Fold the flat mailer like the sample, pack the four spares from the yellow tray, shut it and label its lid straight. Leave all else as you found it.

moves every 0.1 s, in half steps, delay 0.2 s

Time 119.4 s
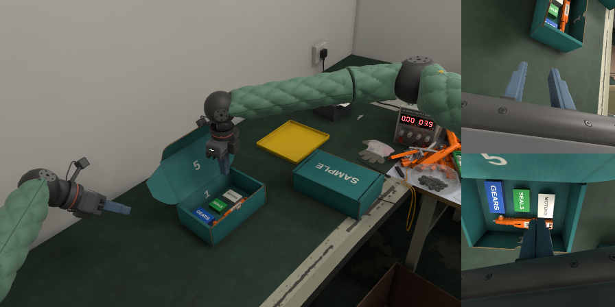C536 R484669464492600497537506593000e617609464 L417664423565570531568466435032e405612283

R573490558498434515500 L533498535500502500500e514500545
R572490559496434516532 L531500531e513498542
R558490560489436519500 L520498518500500500500
R536492562483440522500 L507502504
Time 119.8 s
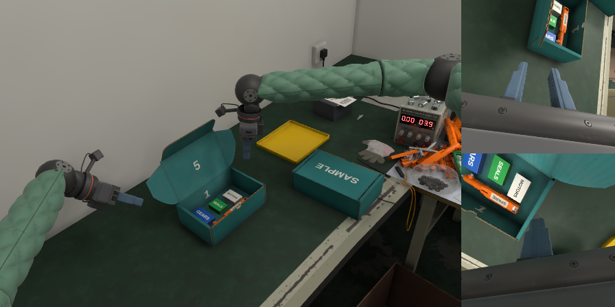C536 R499667477484598488487510599000e634610464 L424664431565569530567465435032e407612291

R490492559467454525500
R450492556454466524500e403542498
R434494552452472523500e370538495
R438494545456478521500e360534487
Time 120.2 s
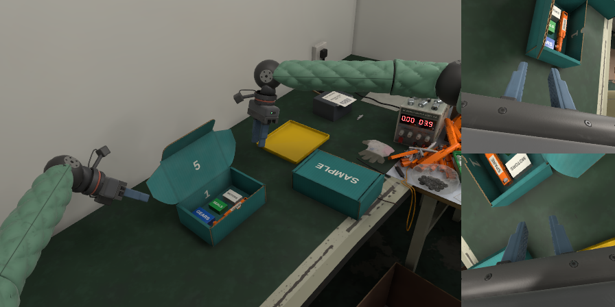C536 R504665489478592467451518585032e635615464 L425664432565570530568465435032e408612291

R452494532465486517500e378528484
R474496513483494509500
R496498500496498502500
hold
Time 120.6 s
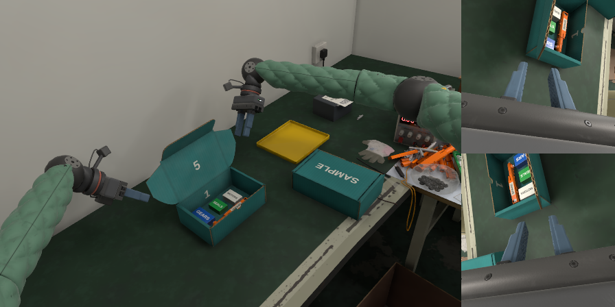C536 R491664501472570434433535565032e608622461 L425664433565569530567465435032e408612292

R499500497
hold
hold
R499500497 L499498497
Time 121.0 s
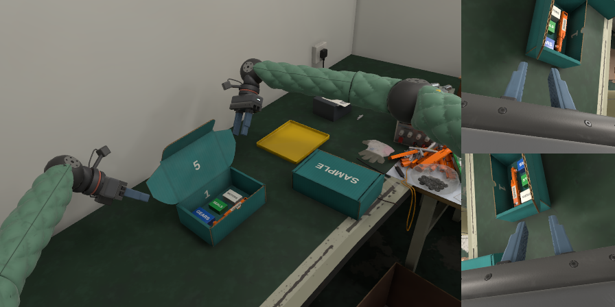C536 R490664500473569433432535565032e607622461 L425664433565569530567465435032e408612291

R498498496
hold
hold
hold
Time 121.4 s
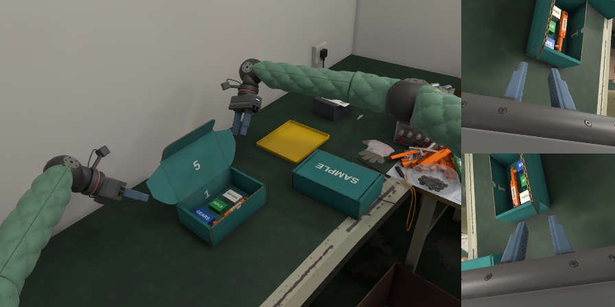C536 R490664500473570434433535565032e607622461 L425664432565569530567465435032e408612291

R488500481503500502500 L516500512502500501500
R473498466504500505490 L529500526504500505490
R471498463 L533498530
R474500469502500501476 L527498525502500501476
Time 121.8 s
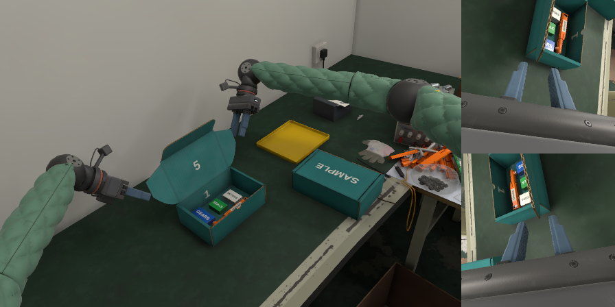C536 R488664498472570435432534565032e607623461 L427664435565570531568466435032e408612292

R483500481 L517500514
L507500504500500500500
hold
hold
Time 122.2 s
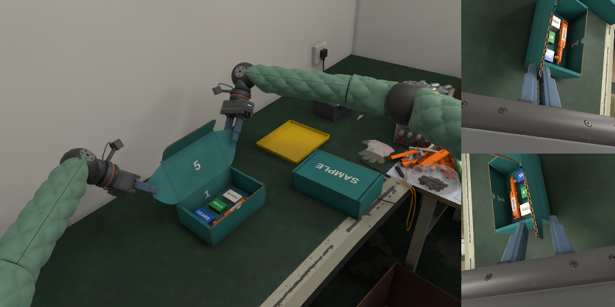C536 R483664493471571435432533566026e606624461 L432664439564570531568467434006e410613297

hold
R503498495500506500500e502498501 L502498497499496502500
R508494486507530492500e553492507 L509496492493470508500e491470474
R516490479515558486500e596482513 L520490486486442513500e480436454
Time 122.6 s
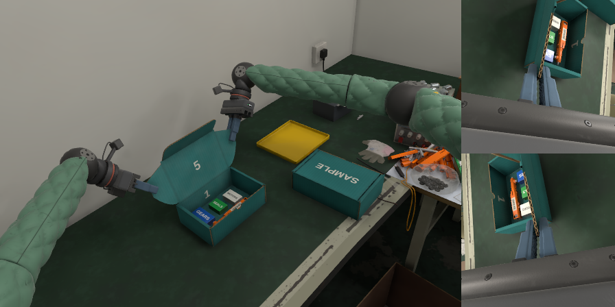C536 R483664493470571436433533567006e607624461 L432664439563571532569467435006e409612296

R518488476518566485500e600476510 L526486483484434516500e485418462
R512490475514562487500e577474507 L526490490485438514500e494412485
R505494475514558487500e555470504 L522496494486442513500e506406506
R502494476514556487500e537466503 L523494497485444514500
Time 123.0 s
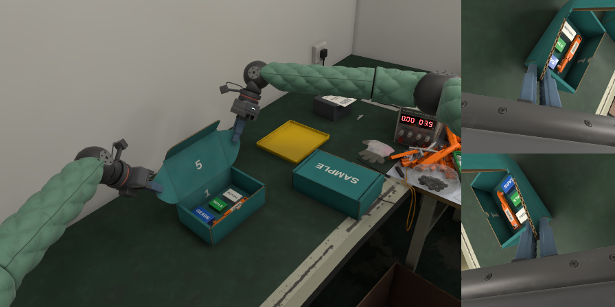C536 R486662488455581461473529592006e629618464 L437662437537580547593471476006e406595287

R499492474514558487500e521464503 L526494499485444514500
R499492474514558487500e505464503 L526494503485444514500
R497494473514556487500e496464502 L525496505485442514500
R492496473515560486500 L526494508484438516500e551434577
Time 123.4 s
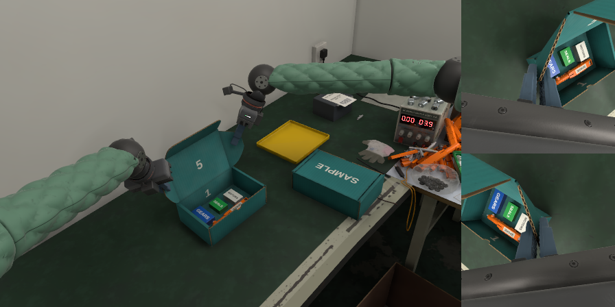C536 R486660483453588491516519597006e636610464 L441661437509588547596480519006e412571294

R486498472516566484500e451492502 L525496512484432516500e540490580
R482496471517570482500e431530500 L523498516483430518500e538520588
R483498477516564484500e425532499 L521500516484436516500
R486500480512554486500 L519498515486446513500
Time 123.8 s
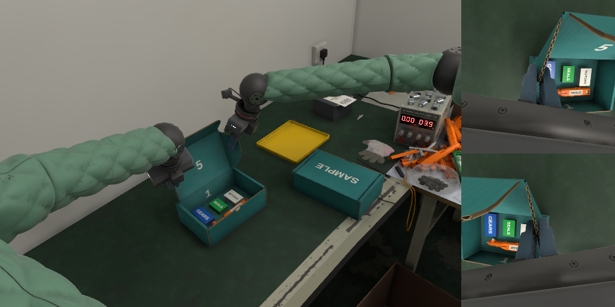C536 R484660478466592521561504579006e628608464 L446660439478592533577496563006e420564310

R493498489507528492500 L510498506492470507500
hold
L499498497500500500500
hold
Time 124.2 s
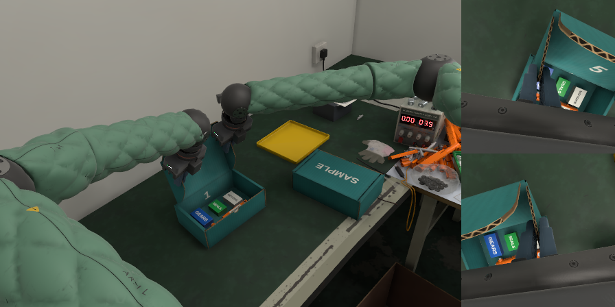C536 R482660476478592533578496563006e620609464 L449660441466592520560504580006e427562320

hold
R503500499499496502500 L499500497501504498500
R507500504496486502512 L498500496504514498512
R514500512491460508500 L491500488509540492500
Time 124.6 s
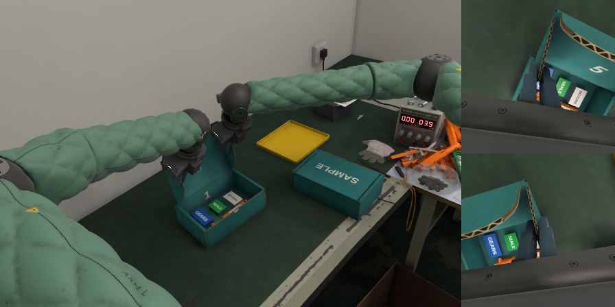C536 R482660476478592533578496563006e620609464 L449660441466592521560504580006e427562320

R520500518485436514520 L482500478516564484520e437540409
R527500522483430518500 L476500470519572483500e432550393
R528498523483432518500 L475498467519568483500e440562399
R533498523484434516504 L476500466516564484504e448572406
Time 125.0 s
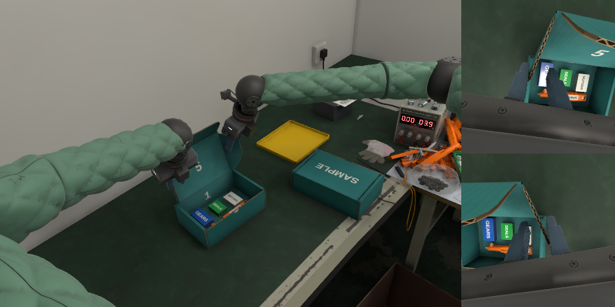C536 R485660479463592515552507585026e630611464 L446660438484592537583493555026e419566308

R542494524487442515500 L476498454515558486500e456572411
R555494529488448514514 L470496444512554486514e462572409
R533498530489450512500e494548494 L466498462512552486500e473582441
R505508535487448511500e446574495 L463508493514554487500e485592478
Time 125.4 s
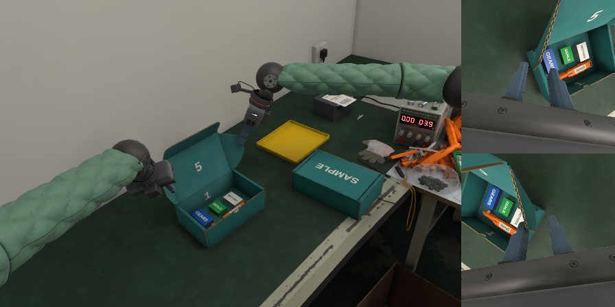C536 R495659486452586481502523597044e643617463 L440659428517586548597478505044e406583281

R488520537486444513500e413584492 L458518509514554487500e495596504
R482516536492446514510e405568490 L463514513514554492510e502580524
R476508526512448516500e416532494 L474506522516552512500
R468502516530450519500 L483500530520550530500
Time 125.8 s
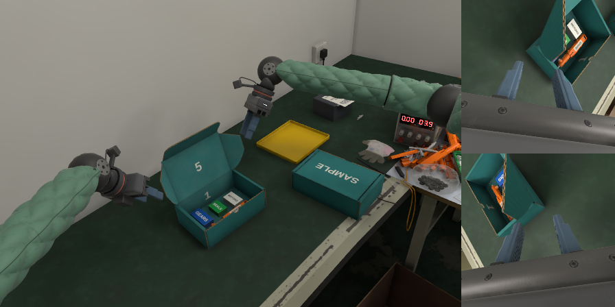C536 R495661493456579457467530589053e634629462 L432661428541579545591471470053e404597278

R465498513537452521500 L486500533521548537500
R468500512534458517500 L485500531518542533500
R480502507520478509500 L490502517510524519500
R495500502505494503500 L498500503
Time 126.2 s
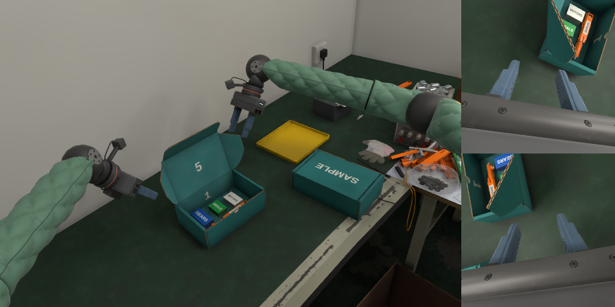C536 R488661498461582458432506574054e621633461 L428661435541582540576494435054e406603286

hold
hold
hold
hold
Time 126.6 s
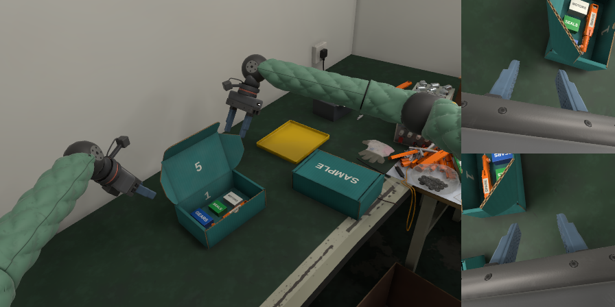C536 R487661498461583459428500569054e618632461 L427662437539583540572500430054e406603289

R504500498
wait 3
R496498466502508501500 L517498514501508498500
R491498435502514501500 L533498530503516499500e516508548
R485496429505502503500 L551496531504520505500e517504547
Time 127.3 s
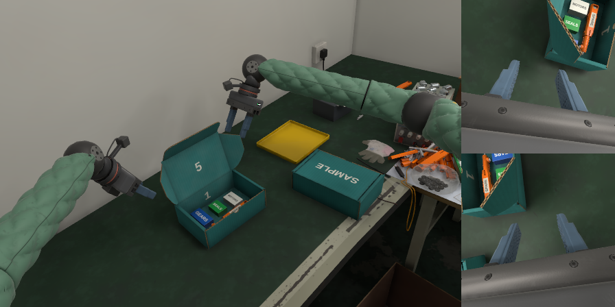C536 R487661498461583460429500570054e620633461 L427661437539583540571500430054e407604290

R478492437509486508500 L556492523508522509500e514502540
R474492440514476512500 L557494516514526512500e511508529
R479498444515472513500 L555498513515528513500e510512524
R495506449514472512500 L548506497514526512500e504512509
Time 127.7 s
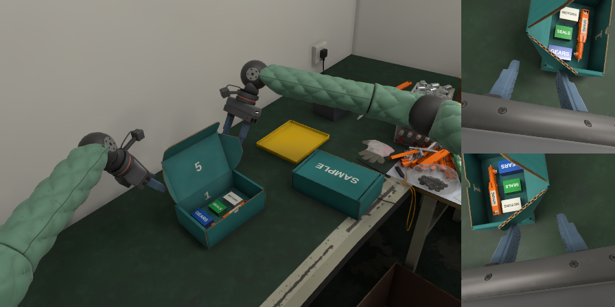C536 R483660484458583463427493568054e622635460 L437660443542583537559506419054e409604297

R511512453510476510500 L544512479511524509500e498512492
R523520460506486506500 L536520470507514504500e495514488
R528528463 L532528468
R528536470 L525536468
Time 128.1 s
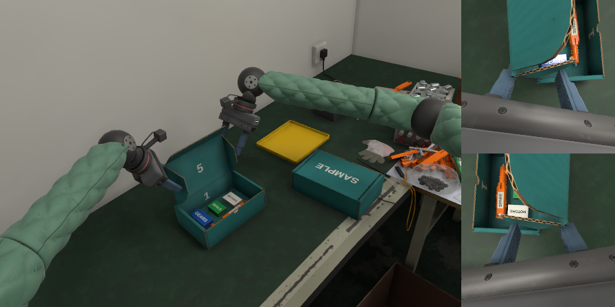C536 R482662475458583463417482553054e625637460 L447661443542583537543518412054e409605297

R525540475 L521540471
R522540481e525518493 L515540474
R520540486e519512495 L510538478
R512526491 L506526485
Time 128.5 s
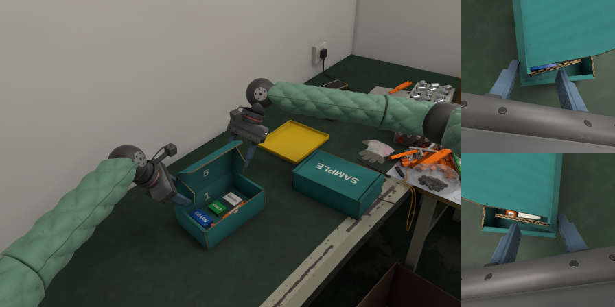C536 R488668468458583464416480551054e632641459 L452668436542583537541519411054e408608292

hold
hold
hold
L485462478491490504505e496462495
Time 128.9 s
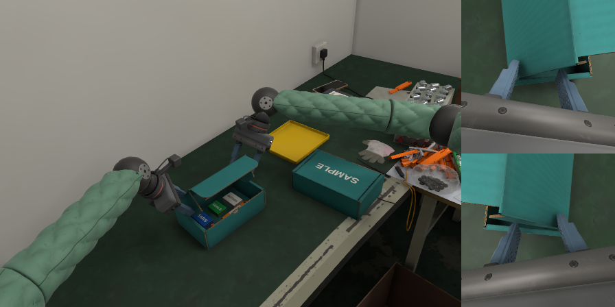C536 R491674466458583463416480551054e636642458 L454674433542583537541519411054e407610290

L472422456481480510500e490424481
L482408455472468514500e499402497
L500414463462460518500e513388526
L514424471456458521500e527390550
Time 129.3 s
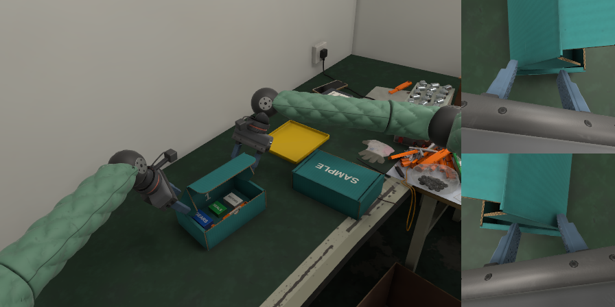C536 R490674467458583463416481551054e635643458 L451666429537586535547515413059e406602287

L525428480452464519500e538400567
L557448505447486512500
L584482534448508503500
L589524550460512498500e574510645
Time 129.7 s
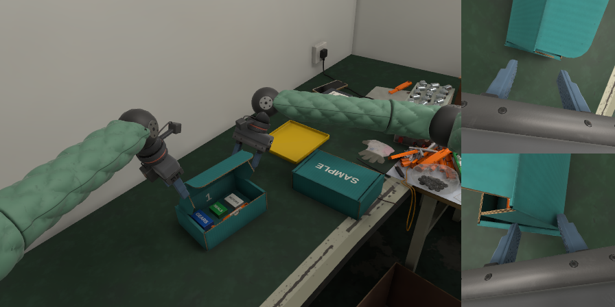C536 R491674466458583463416481551054e636642458 L454647423516598509570495429059e414576302

R503500502 L580550550474510497500e563530616
R520496518 L544546527e536530566
R533494530497506498497 L517534510498502499503
R529520502483532486500 L503520495503500502500
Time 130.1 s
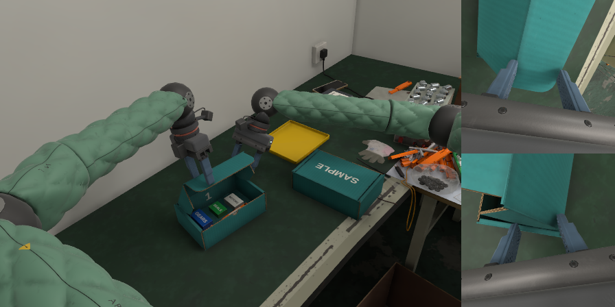C536 R491674467459583463416481551054e636642458 L471653433517597482565475428059e426579324

R514550467473556475500 L505518491509500505507
R501552466480542482500 L503518495509500508500
R495534484 L501520498508500507506
R496518495 L497526501509500508500
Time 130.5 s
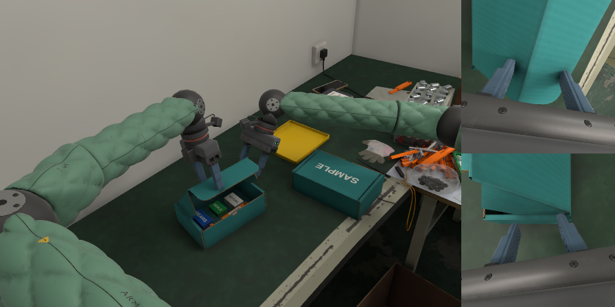C536 R496680466458583463432498573051e641645457 L473657433514598485566480427066e425579324

R499510497 L495530502511500509503
L493532505511500509500e500502500
L493532505512500511497e500502500
L493530505514500512500e498506499
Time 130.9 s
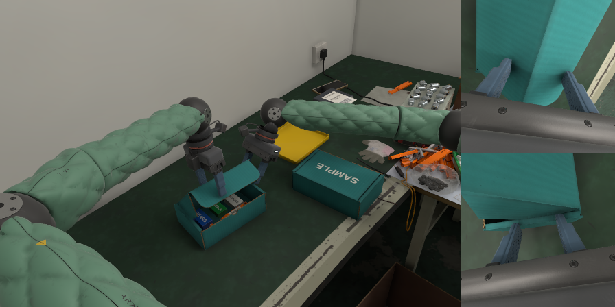C536 R496682466457583464434499575051e642645456 L473662433509599491566488426075e424580323

L493526505514500512492e500502500
L490522506514500512500
L493518505514500512494
L491514504514500512500
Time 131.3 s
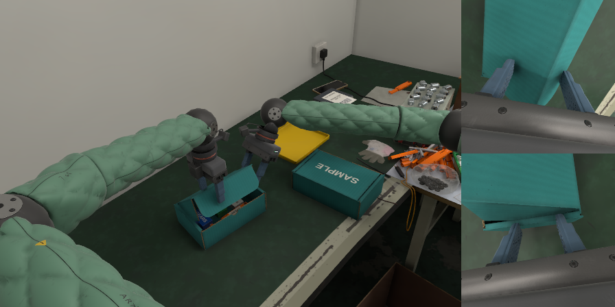C536 R496682466457583464434498575051e642646456 L471668435499600502567502426068e424579323

L495514502514500512500
L498520499521500516500
L502528492527500522497e503484499
L507528488524498523506e503488502
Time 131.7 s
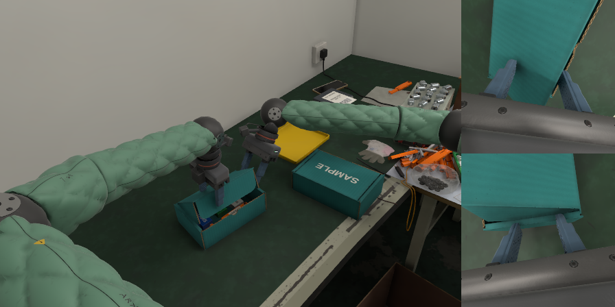C536 R496682466457583464434498575051e642646456 L470671436491599510566513426062e424578322

L511524485518498517510e502498504
L515518481499500497504e499510502
L518508476478500478500
L517508478469498473500
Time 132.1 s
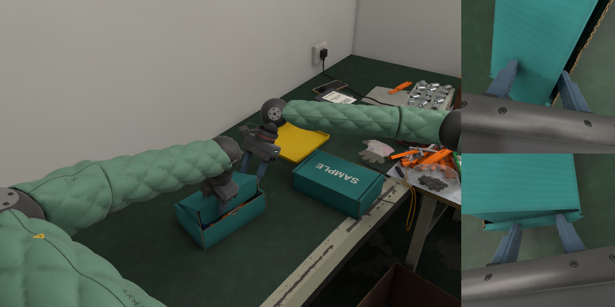C536 R496682466457583464434498575051e642645456 L472677434476594527562535430066e424576321

L518514476471500474500
L519518479476500477500
L515520481480500482500
L510518487488500489500
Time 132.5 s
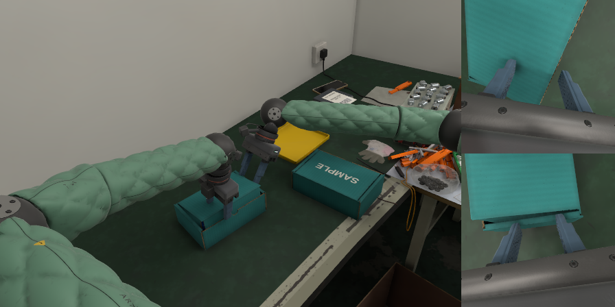C536 R496682466457583464434498575051e642645456 L476679430494600507567510426063e423582322

L505516491e502514505
L503512495
hold
hold
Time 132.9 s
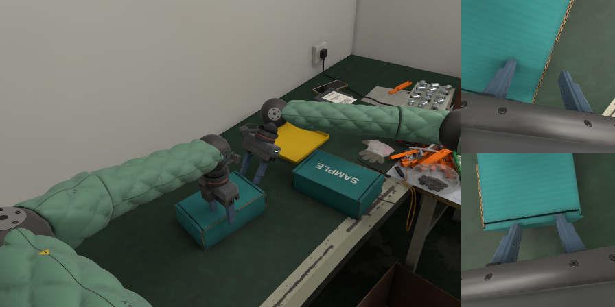C536 R496682466457583464434498575051e642645456 L477682428500600500567500426063e423584322

R528478523500500496481e513478505 L488472498498502499460
R561448551505502496500 L470444499497502498460
R582442570514504496500 L448446503496502495460
R589464571521506496500 L431474505494504494460
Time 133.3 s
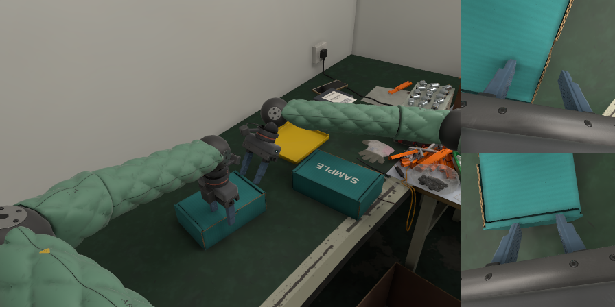C536 R498681468458583464434499575045e643644457 L476681428500600500567500425063e423583322

R592478577525508496500e575462494 L416486506494504494464e490510485
R589484578527508497500e571464492 L419488505494504494500e493508492
R590484576527508497500e569468488 L421488506494504494500e496512495
R594484578527510497500e569470484 L418488506494504494500e498514499
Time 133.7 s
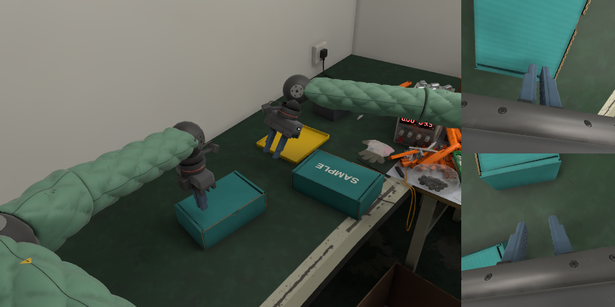C536 R519672486458589480438488577032e663633456 L460672429504600495564494424000e420583316

R594484581529510498500e565474482 L418486506493504496500
R592484577527510497500e561474482 L425488503495504497500
R590486576527508497500e560476479 L454494499
R590488576526508499500e556478479
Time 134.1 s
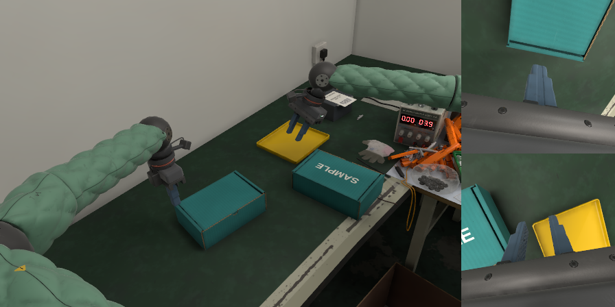C536 R537669502459591499442475578032e676627453 L444670431508599490562488422000e419584316

R594492578525508500500e558478475 L498500499500500500500
R592496577524506502500 L501500498
R593498580526506503500
R590502576525506505500
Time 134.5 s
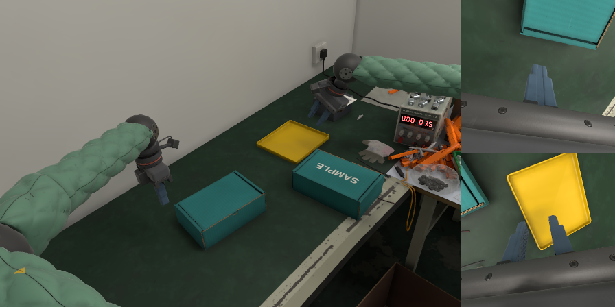C536 R560666522460589521447458574032e693620446 L438669431509599489561486422000e419585315

R590500576523504504500
R594500578523504504500
R594500578523506504500
R593500576525506505500
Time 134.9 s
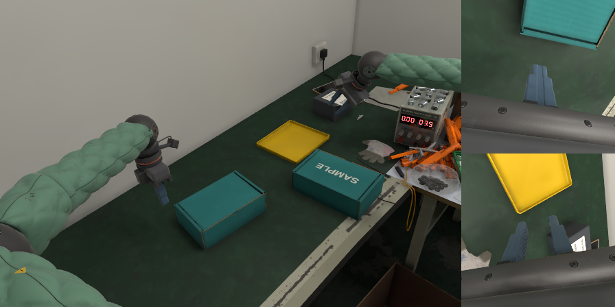C536 R580666539458583538451444567032e703617440 L439669431509599489561486422000e419585315

R593500576525506505500
R587500570520504505500
R553498544514502503500
R515498513
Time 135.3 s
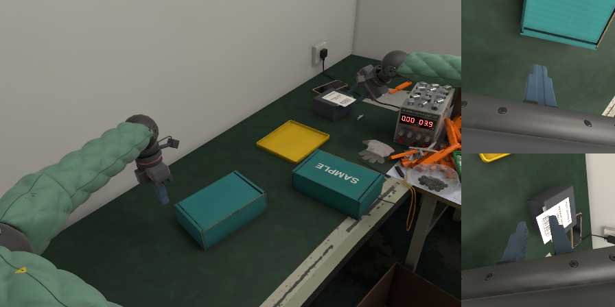C536 R600667557457573553456432558032e710614436 L439669431509599489561486422000e419585315

hold
hold
hold
hold
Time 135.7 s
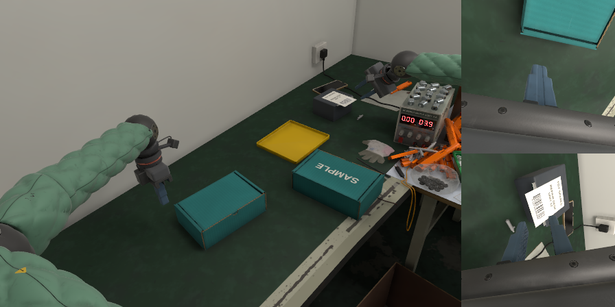C536 R604667561457570556457429556032e711614435 L438669431509599489561486422000e419585315

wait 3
R490520513500498500500e477512517
R482544531500496500500
R478554538500496500500
R480550535500496500500
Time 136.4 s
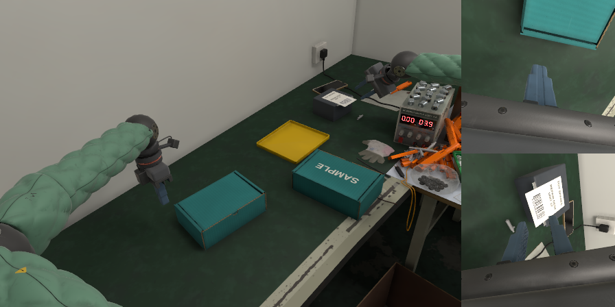C536 R604668562457570556457429556032e709614436 L439669431509599489561486422000e419585315

R482538529
R480530523
R485514514
R488500509500500500484
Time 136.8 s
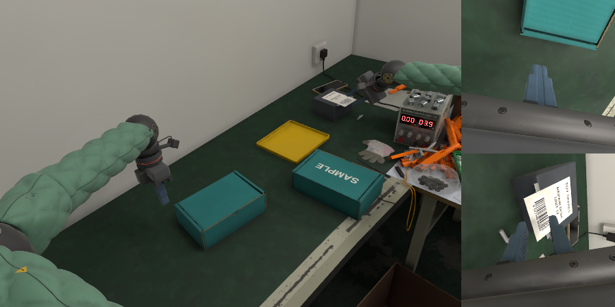C536 R599679570455571554455429555032e700621441 L439669432509599489561486422000e419585315

R497480505
R498472499
R499478497
hold
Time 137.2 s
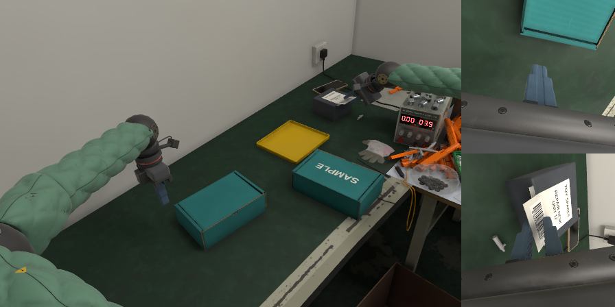C536 R597680573455571554455429555016e697623443 L439669431509599489561486422000e419585315

hold
R499498497500500500484 L499500497
hold
hold
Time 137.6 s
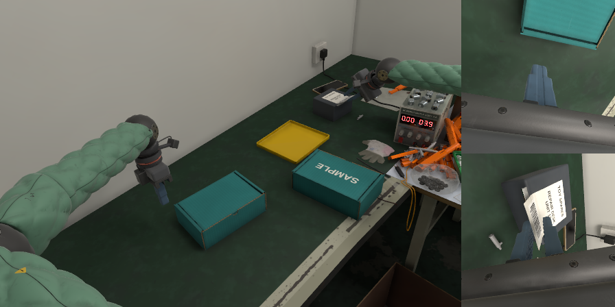C536 R597678573455571554455429555016e697623443 L438669431509599489561486422000e419585315

hold
R500494496
R494466490
R485436482
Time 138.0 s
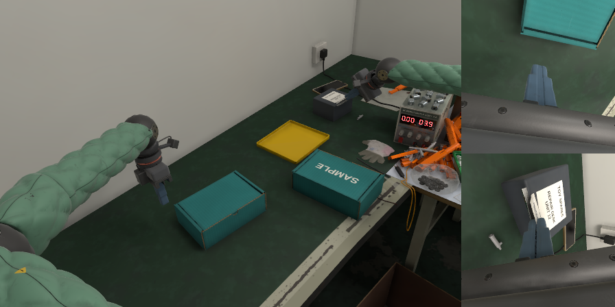C536 R596677573455571554455429555000e697623443 L438669431509599489561486422000e419585315

R466426462
R447430443
R437438432
R434444430
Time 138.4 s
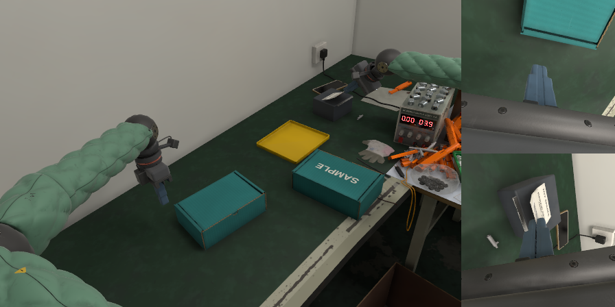C536 R593667569455571554455429555000e699620443 L438669431509599489561486422000e419585315

R429454427e488492509
R430468426
R427482422
R424494420500500500500
